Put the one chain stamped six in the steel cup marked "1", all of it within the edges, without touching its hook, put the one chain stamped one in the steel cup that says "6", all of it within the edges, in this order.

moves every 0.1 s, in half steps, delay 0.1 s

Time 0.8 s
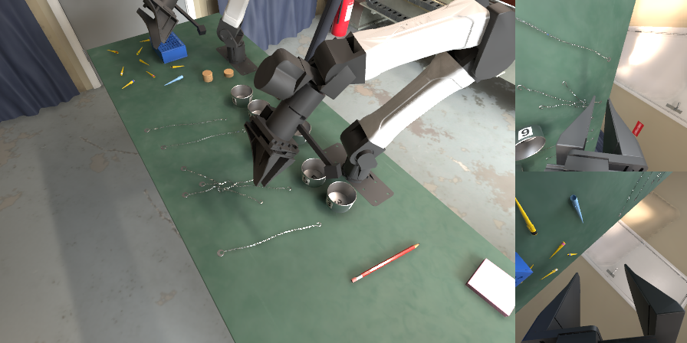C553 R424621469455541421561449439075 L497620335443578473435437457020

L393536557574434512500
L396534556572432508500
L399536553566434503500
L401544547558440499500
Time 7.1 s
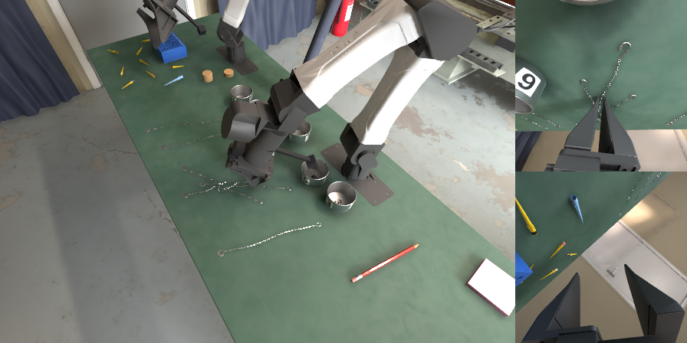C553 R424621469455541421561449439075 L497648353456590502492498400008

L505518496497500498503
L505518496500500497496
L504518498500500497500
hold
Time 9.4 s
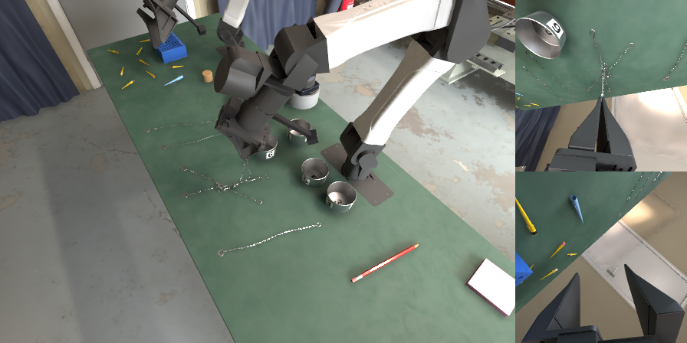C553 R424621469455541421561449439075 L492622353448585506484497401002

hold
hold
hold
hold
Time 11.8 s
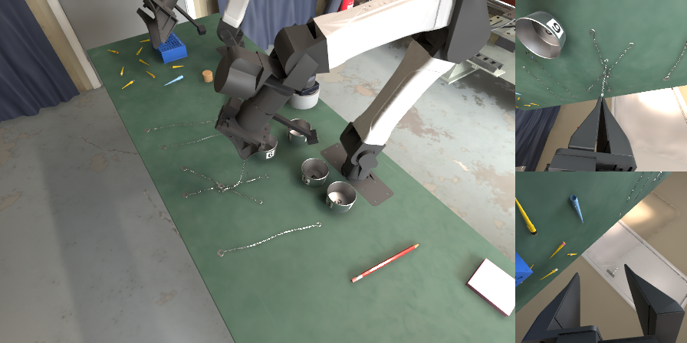C553 R424621469455541421561449439075 L492622353448585506484497401002

hold
hold
hold
hold
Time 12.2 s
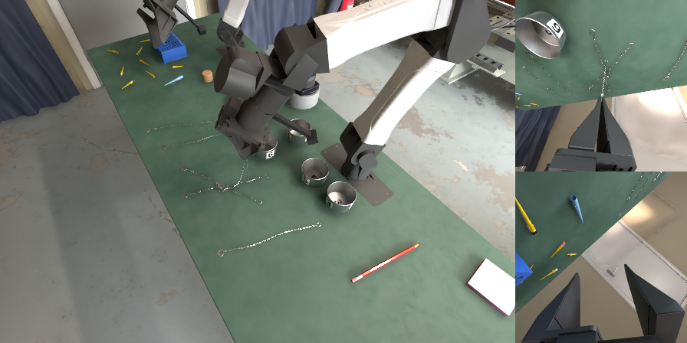C553 R424621469455541421561449439075 L492622353448585506484497401002

hold
hold
hold
hold
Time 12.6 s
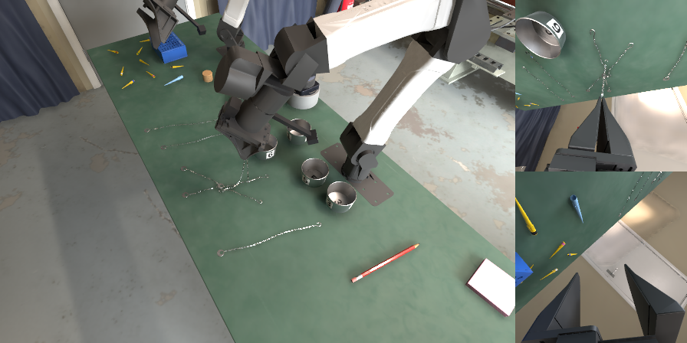C553 R424621469455541421561449439075 L492622353448585506484497401002

hold
hold
hold
hold
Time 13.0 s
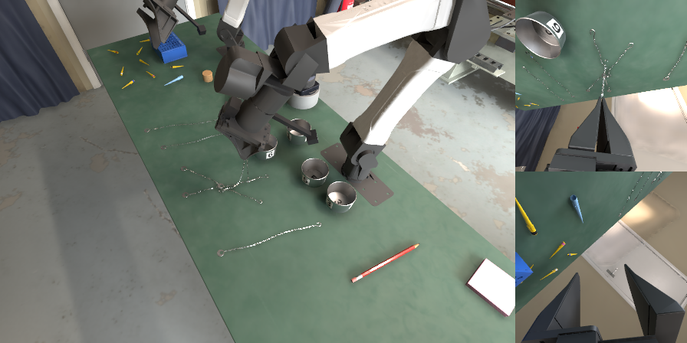C553 R424621469455541421561449439075 L492622353448585506484497401002

hold
hold
hold
hold
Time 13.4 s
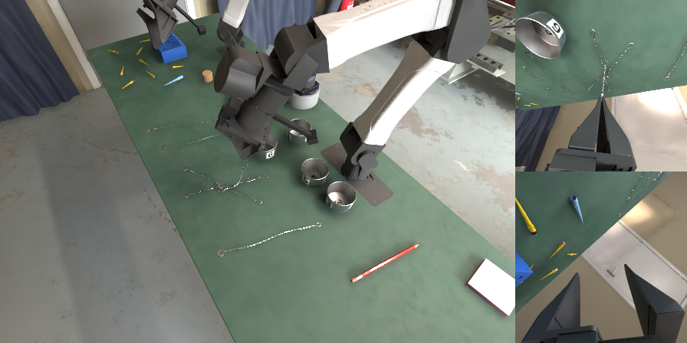C553 R424621469455541421561449439075 L492622353448585506484497401002

hold
hold
hold
hold
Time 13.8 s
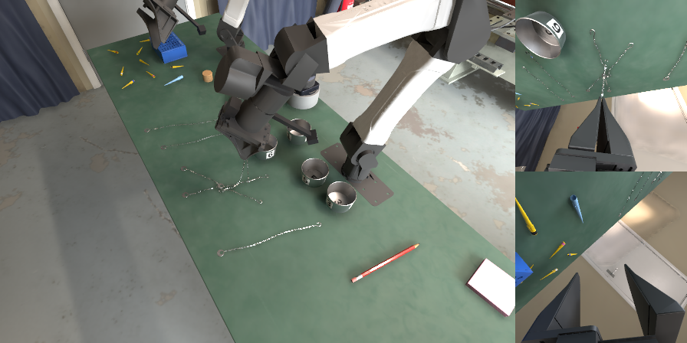C553 R424621469455541421561449439075 L492622353448585506484497401002

L498490499502498501500
L498482499504496501500
L498470499507492500500
L498462499508488499500
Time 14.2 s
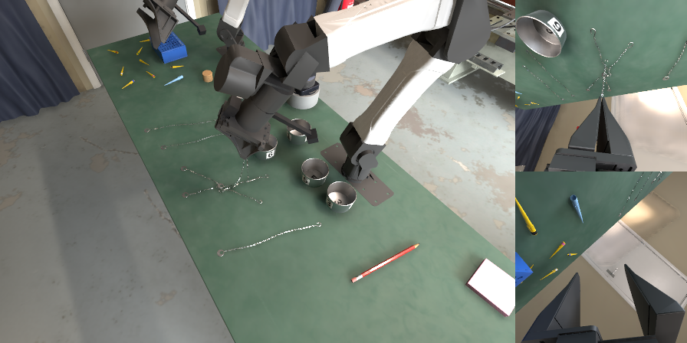C553 R424621469455541421561449439075 L492621353447585507485498401002

L499454502511484499500
L499448504514482498500
L503442510517480498500
L509438517520478497500
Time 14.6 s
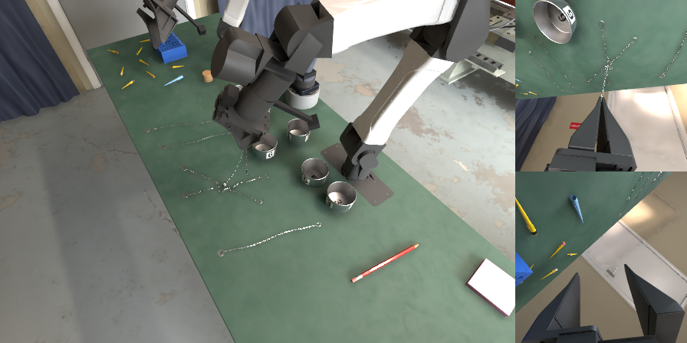C553 R424621469455541421561449439075 L492612353447585507496506400002

L521436531521478496500
L532440540522480494500
L543448548524482495500
L550458556524486495500
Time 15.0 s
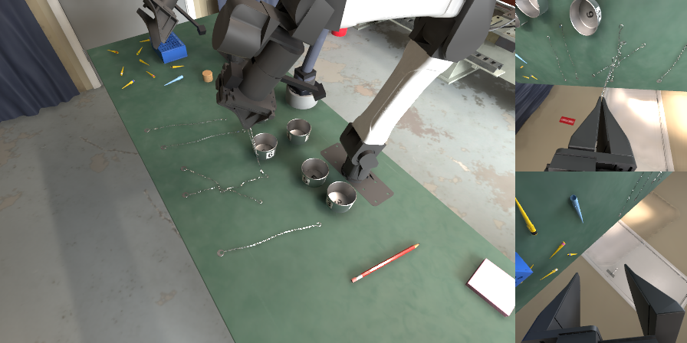C553 R424621469455541421561449439075 L495602358449585511508518402002

L556472565524490495500
L559484571523492493500
L564494574523496493500
L567500577523500490500
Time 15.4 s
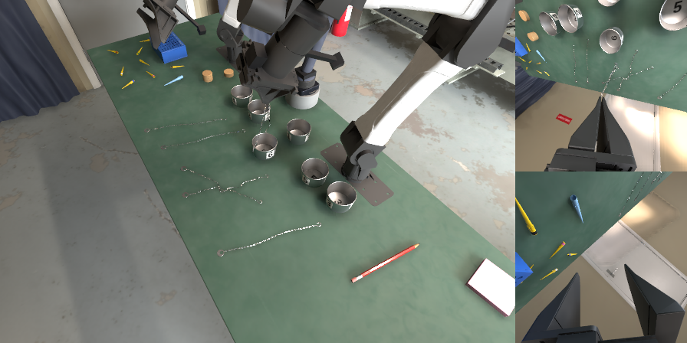C553 R424621469455541421561449439075 L506596371451584521517533407002

L570502576523504487500
L567500574521506486500
L562502567518508486500
L553502559517508488500
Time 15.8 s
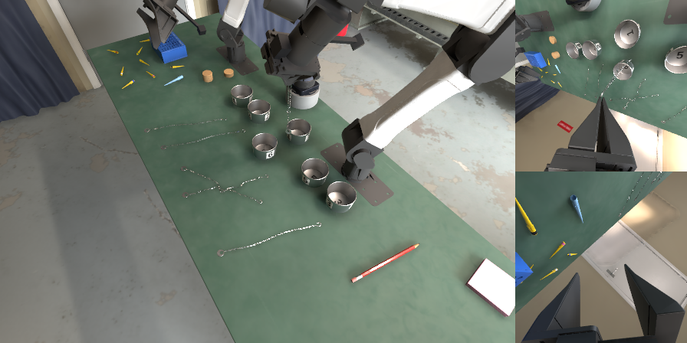C553 R424621469455541421561449439075 L517596383456584533518544412002

L545502547514508488500
L534502534510506490500
L523502520
hold
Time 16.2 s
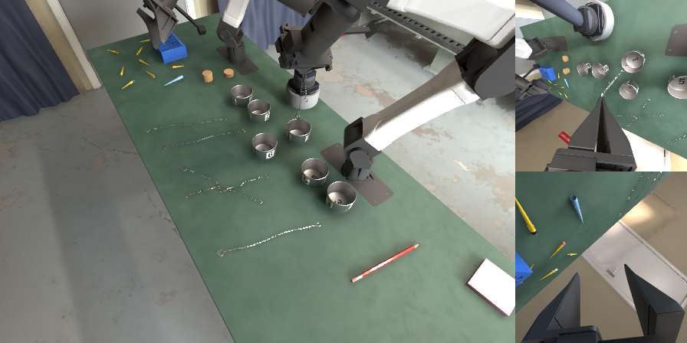C553 R424621469455541421561449439075 L525596393464583542517551415002

L505502504
L504502501500502497500
hold
hold
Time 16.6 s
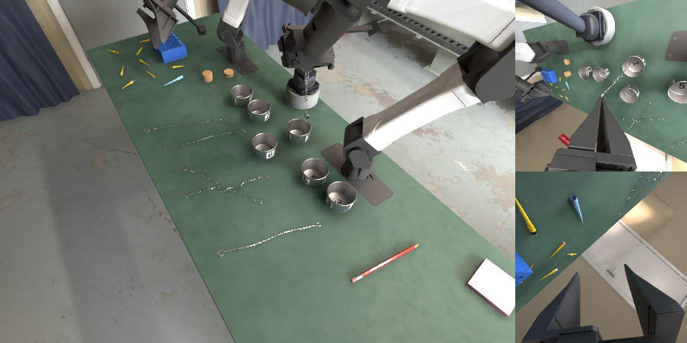C553 R424621469455541421561449439075 L526596394465583543517551416002

hold
hold
hold
hold
